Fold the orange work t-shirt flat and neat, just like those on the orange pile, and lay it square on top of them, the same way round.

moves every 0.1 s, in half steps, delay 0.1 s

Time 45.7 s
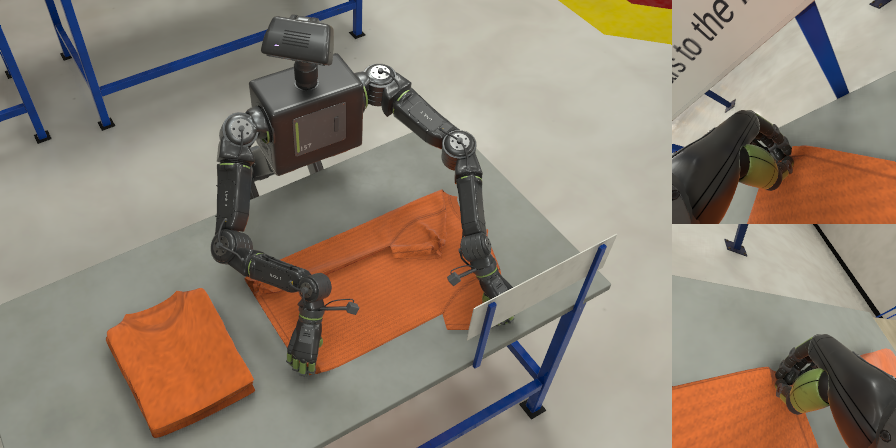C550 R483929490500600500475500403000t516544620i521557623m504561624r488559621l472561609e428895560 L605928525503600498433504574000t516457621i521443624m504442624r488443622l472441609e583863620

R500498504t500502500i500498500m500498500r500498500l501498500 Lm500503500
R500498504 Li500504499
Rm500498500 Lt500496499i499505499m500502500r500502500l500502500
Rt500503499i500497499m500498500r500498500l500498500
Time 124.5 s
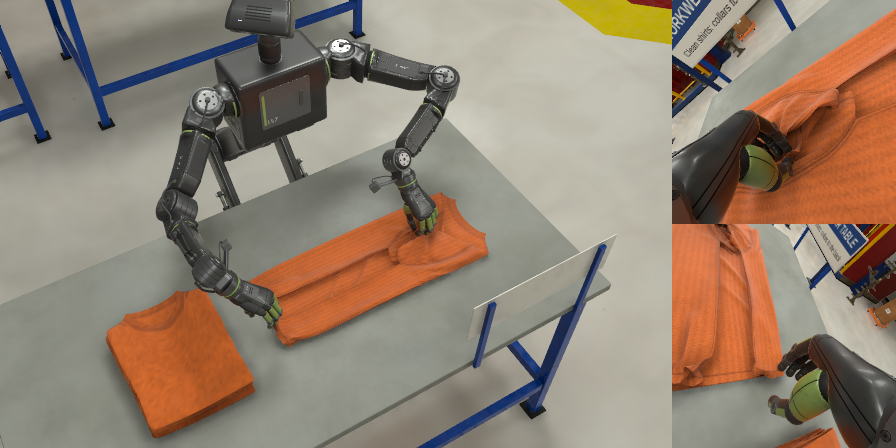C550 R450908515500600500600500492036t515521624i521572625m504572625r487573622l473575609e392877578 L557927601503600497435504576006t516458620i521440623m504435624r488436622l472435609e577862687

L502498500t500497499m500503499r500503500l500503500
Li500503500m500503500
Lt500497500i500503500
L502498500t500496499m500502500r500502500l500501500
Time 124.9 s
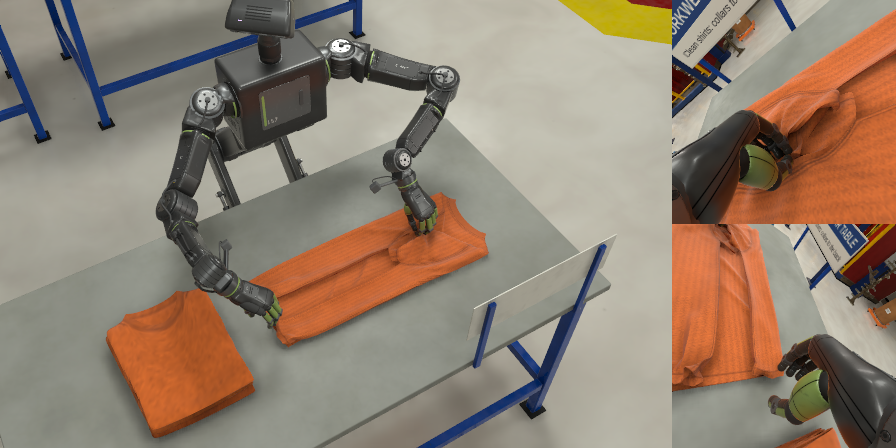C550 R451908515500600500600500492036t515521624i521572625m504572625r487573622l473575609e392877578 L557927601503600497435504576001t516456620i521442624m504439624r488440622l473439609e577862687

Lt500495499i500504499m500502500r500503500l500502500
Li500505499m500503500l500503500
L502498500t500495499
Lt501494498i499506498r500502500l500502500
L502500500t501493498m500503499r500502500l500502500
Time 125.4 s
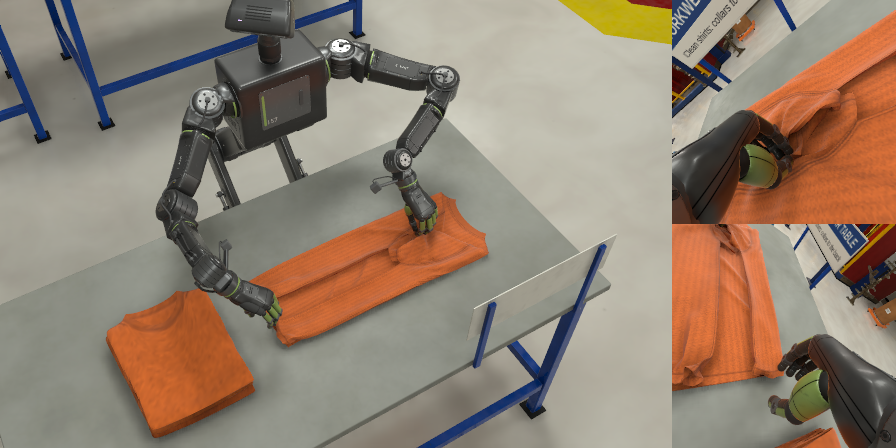C550 R450908515500600500600500492036t515521624i521572625m504572625r487573622l473575609e392877578 L558926601503600497435504576000t516456621i521443624m504442624r488443622l472441609e577862687

L500500500i500506498
Lr500502500
Lt501492497i500507498l500501500
Lm500502499
L500498502
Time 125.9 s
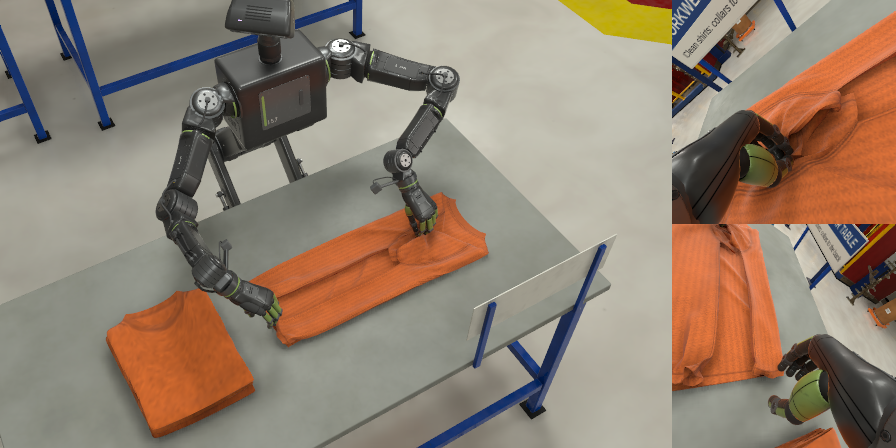C550 R450908515500600500600500492036t515521624i521572625m504572625r487573622l473575609e392877578 L558927600503600497435504576000t516456622i521444624m504443624r488446622l472444609e577862686

Ll500501500
Lm500503500
hold
Li499507498r500501500
L500496502t501491497
L500494504498502500500i499508498l500501500
L498490506498504498500t501490496r500501500
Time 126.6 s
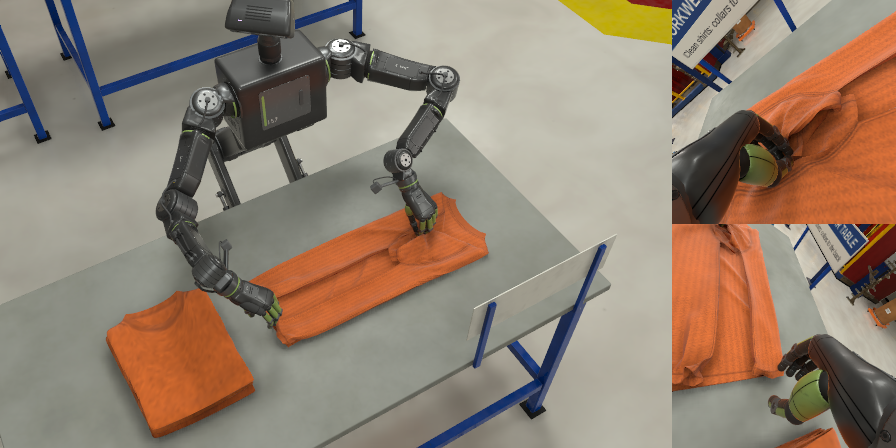C550 R450908515500600500600500492036t515521624i521572625m504572625r487573622l473575609e392877578 L558926600503600497436504576000t515456622i521444625m504444625r488447622l472445609e577861687

L497484510496504496500m501503499r500502500l500501500
L495482512496504496500i500508497
L495484514496504496500i500508497l500501500
L493486519494506496500m500504498
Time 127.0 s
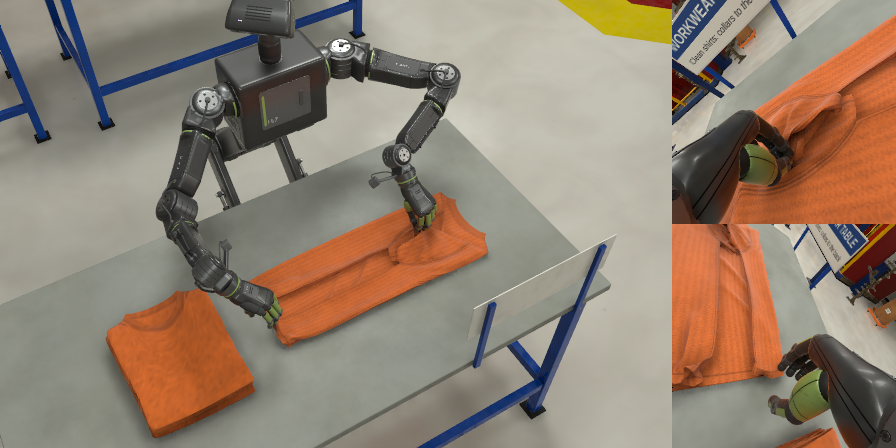C550 R450908515500600500600500492036t515521624i521572625m504572625r487573622l473575609e392877578 L557923602505600494438508578000t515454621i521446625m504444625r488449622l472446609e578861689

L493488521494506496500
L494490523496504496500
L493494521496504496500
L495496516
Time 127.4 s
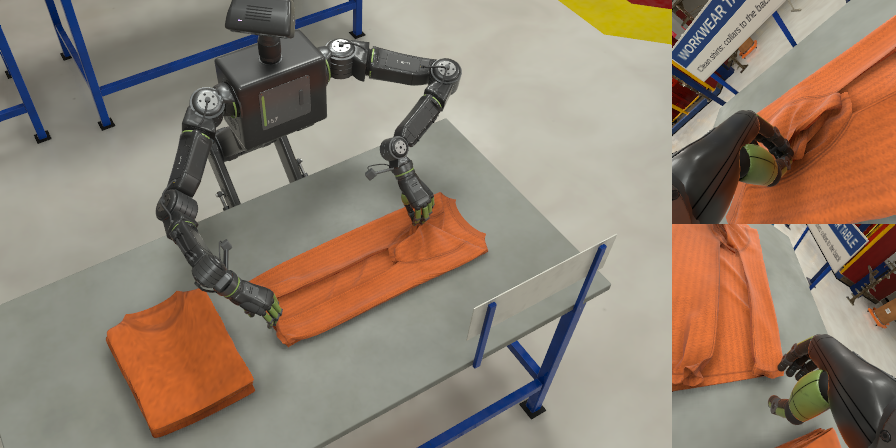C550 R450908515500600500600500492036t515521624i521572625m504572625r487573622l473575609e392877578 L556921606508599490442513580000t515454621i521446625m504444625r488449622l472447609e579860694

L497498510498502500500
L498498506
hold
hold
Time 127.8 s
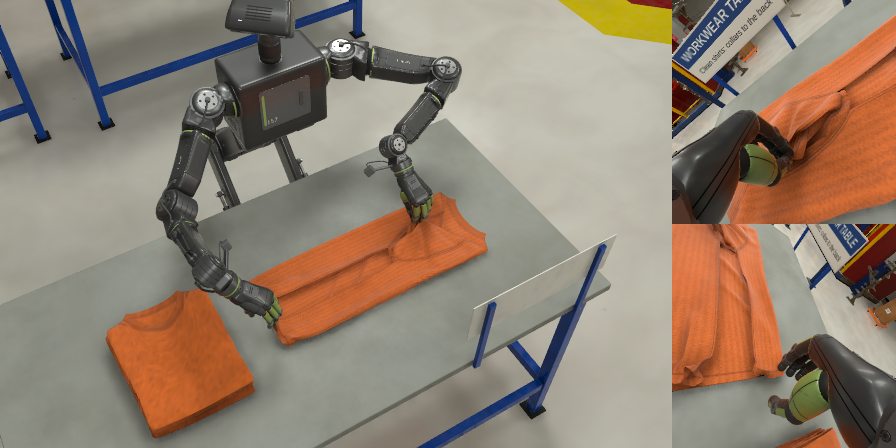C550 R451908515500600500600500492036t515521624i521572625m504572625r487573622l473575609e392877578 L555921608508599489443514581000t515454621i521446625m504444625r488449622l472447609e579861696

L500498502
Lt502489496i500508497
L500492502t502487495i499509496m500505498
L502486500
L502476498502500500500t502487494i499510496m501506497
L504466496l501501500
L507456491502500502500
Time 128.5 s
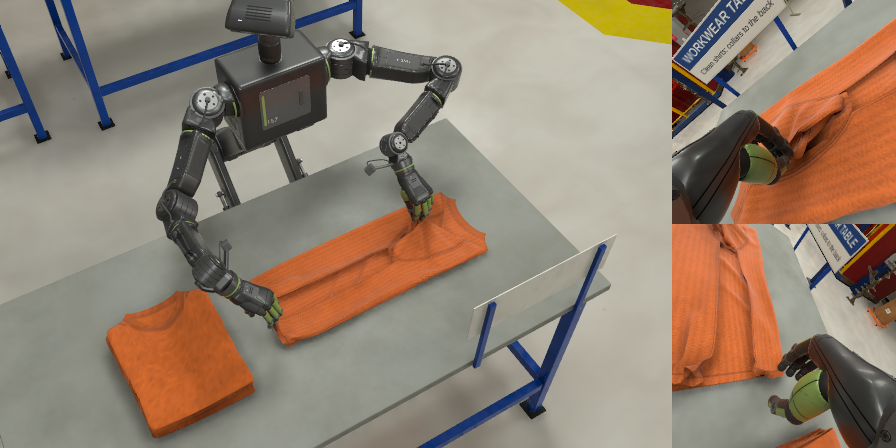C550 R451908515500600500600500492036t515521624i521572625m504572625r487573622l473575609e392877578 L556917607508599489443513581000t515453621i521446625m504444625r488449622l472447609e580858696

L511446485502500502500
L517438479504500502500
L522434470504500502500m500507497
L526436464504500504500e494466476
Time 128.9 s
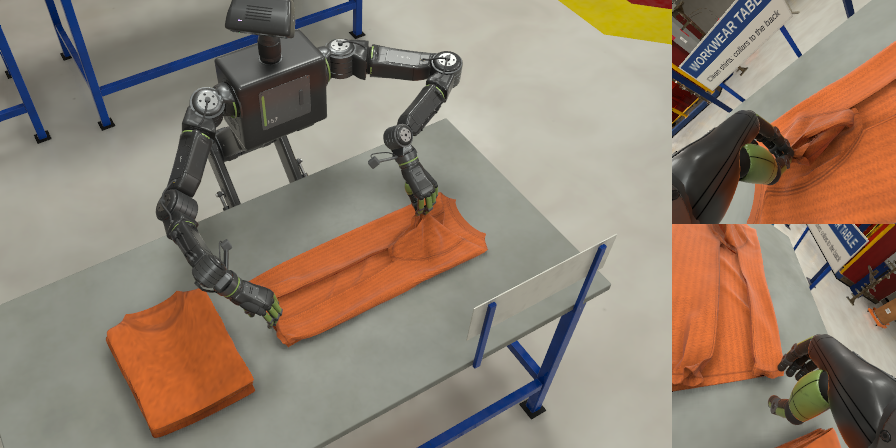C550 R451908515500600500600500492036t515521624i521572625m504572625r487573622l473575609e392877578 L559905603506599492442510581000t515452621i521446625m504443625r488449622l473448609e579852694

L527440458e492468471
L531442452502500502500e489472465
L534448449504500502500
L538454443502500502500
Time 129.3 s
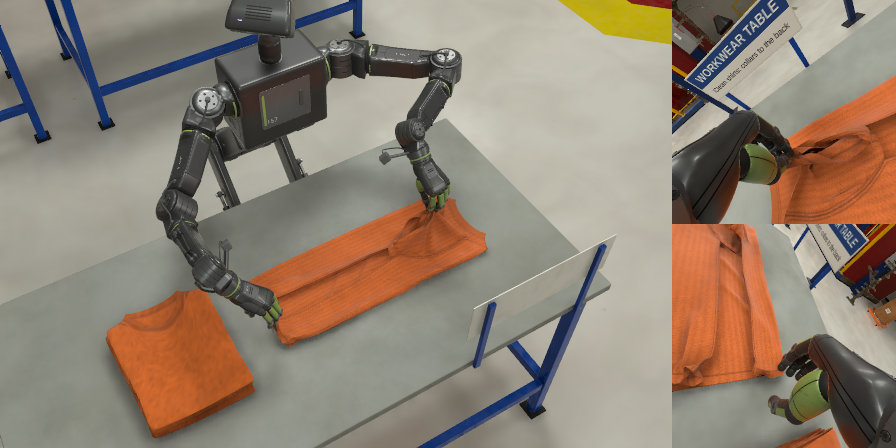C550 R451908515500600500600500492036t515521624i521572625m504572625r487573622l473575609e392876578 L565893593504600495442507581000t514452621i521446625m503443625r488449622l473448609e577846686

L540460439502500502500
L541466435502500502500
L543470431502500502500
L541478435502500502500
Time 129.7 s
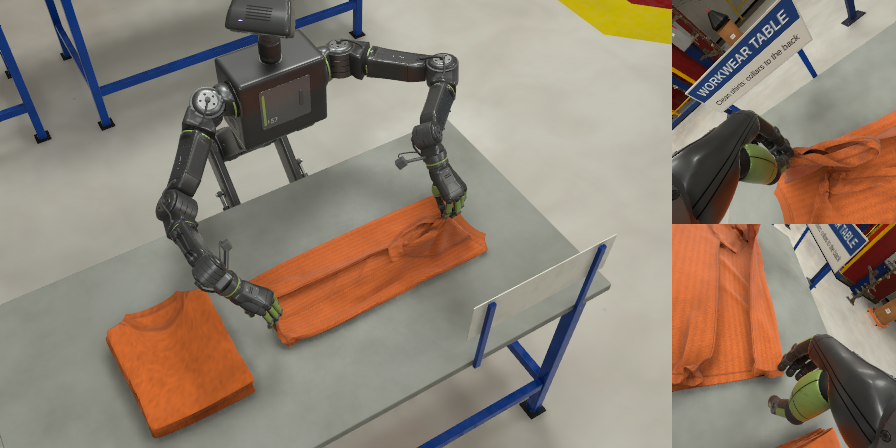C550 R451908515500600500600500492036t515521624i521572625m504572625r487573622l473575609e392876578 L575885578502600498442503582000t514452621i521446625m503443625r488449622l473448609e572843674

L538486441502500502500
L533492454
L526496464500500500500r500501500
L518498477500500500500
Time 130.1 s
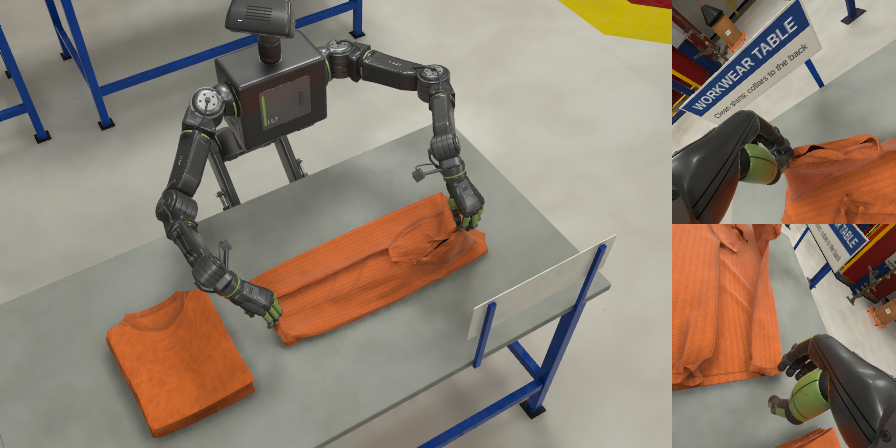C550 R450908515500600500600500492036t515521624i521572625m504572625r487573622l473575609e392876578 L582882567500600500442500582000t514451621i521446625m503444625r488449622l473448609e566843664

L509498487
L504498496
L502498502
hold
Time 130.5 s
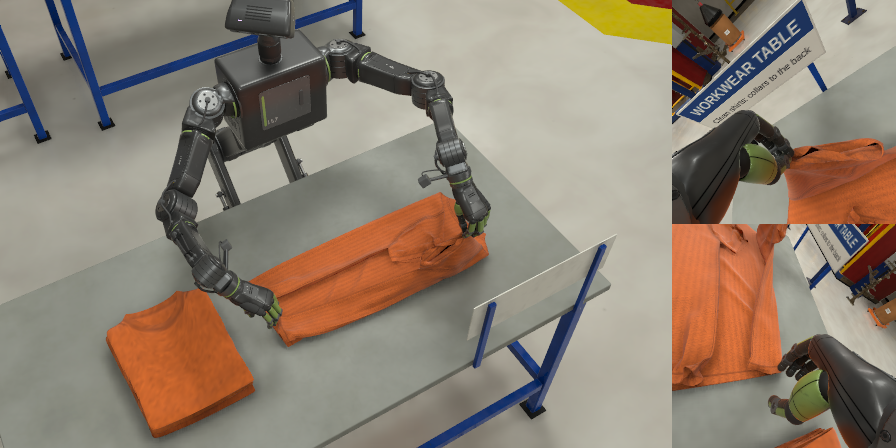C550 R450908515500600500600500492036t515521624i521572625m504572625r487573622l473575609e392876578 L584882563500600500442500582000t514451621i521446625m503444625r488450622l473448609e563843659

hold
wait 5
L499498508
L495498514
L491498521498502498500
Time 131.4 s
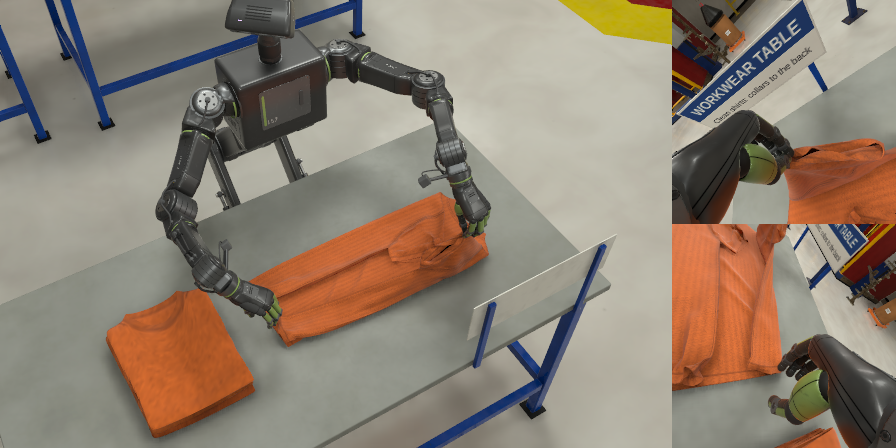C550 R450908515500600500600500492036t515521624i521572625m504572625r487573622l473575609e392876578 L584882564500600500442500582000t514451621i521446625m503444625r488450622l473448609e564843661

L486500529
L481504539496502498500
L477508546496504498500
L472514554494504498500
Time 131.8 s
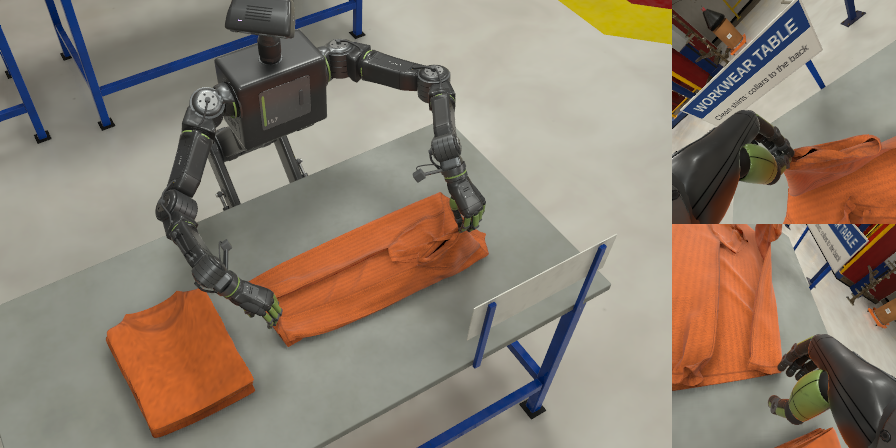C550 R450908515500600500600500492036t515521624i521572625m504572625r487573622l473575609e392876578 L581883569502600498443503582000t514451621i521446625m503444625r488450622l473448609e568843667

L468518558494504496500
L468524560494506496500
L468530558494506498500
L470534554494506498500
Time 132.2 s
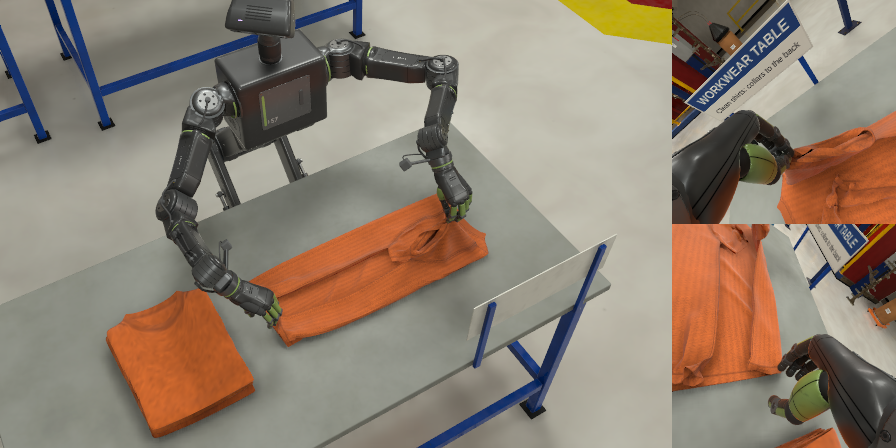C550 R450908515500600500600500492036t515521624i521572625m504572625r487573622l473575609e392876578 L575887581505600493447509584000t514451621i521446625m503444625r488450622l473448609e575846681

L472538552494506496500
L473542550494506496500
L473546546494506496500
L477550540494504496500
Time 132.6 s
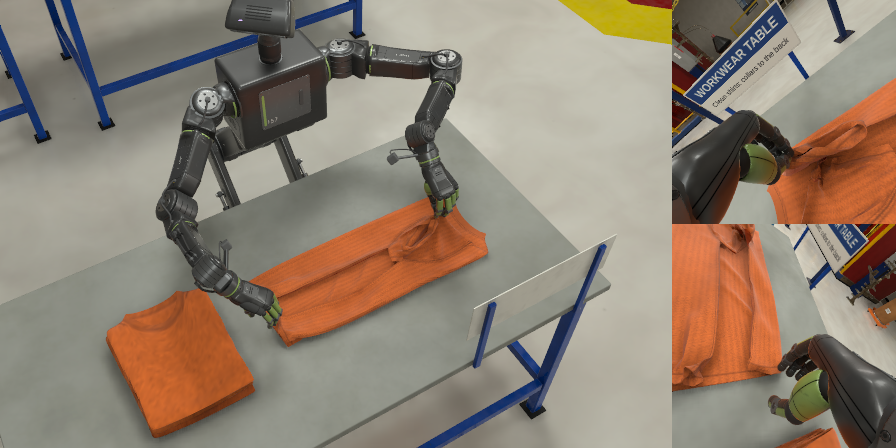C550 R451908515500600500600500492036t515521624i521572625m504572625r487573622l473575609e392876578 L567897593507599486451516586000t514451621i521446625m503444625r488450622l473448609e579852694

L480554535494504496500
L484556531494506496500
L486556527494506496500
L487552521494504498500e501520516
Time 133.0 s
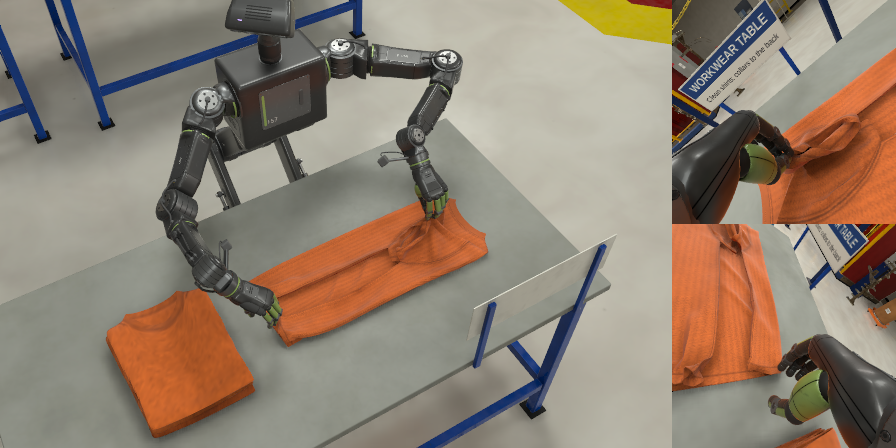C550 R450908515500600500600500492036t515521624i521572625m504572625r487573622l473575609e392876578 L564908599510598482455521587000t515451621i521446625m503444625r488450622l473448609e580857699

L493546515496504498500
L497538510496504498500
L496530506496502498500
L498518504
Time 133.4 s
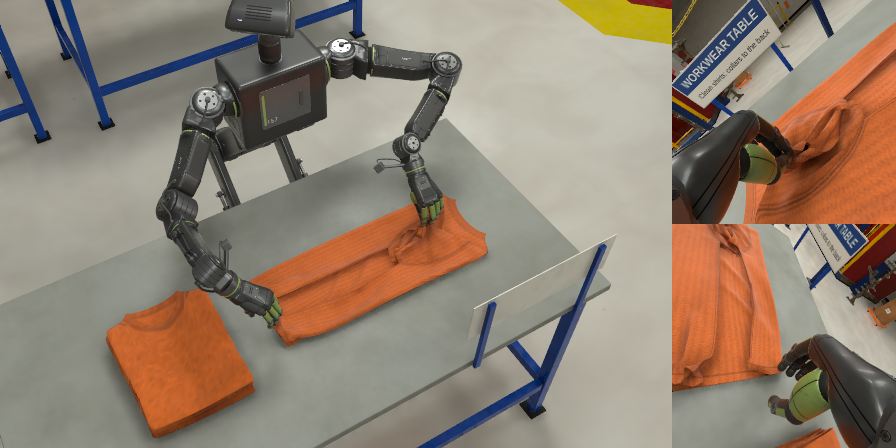C550 R451908515500600500600500492036t515521624i521572625m504572625r487573622l473575609e392876578 L562919602510597478458525587000t515451621i521446625m503444625r488450622l473448609e580861702

L498510502
hold
hold
L500498502
